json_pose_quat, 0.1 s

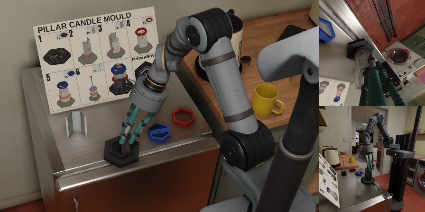R 538 211 103, -5 41 -91, -99 -13 -1, 24. Camera -417 566 1242, 64 -31 -70, -38 -92 6
{"arm": {"position": [0.538, 0.211, 0.103], "rotation": [0.143, -0.734, 0.645, 0.158], "gripper": 0.024}}

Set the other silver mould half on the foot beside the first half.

{"arm": {"position": [0.538, 0.207, 0.111]}}
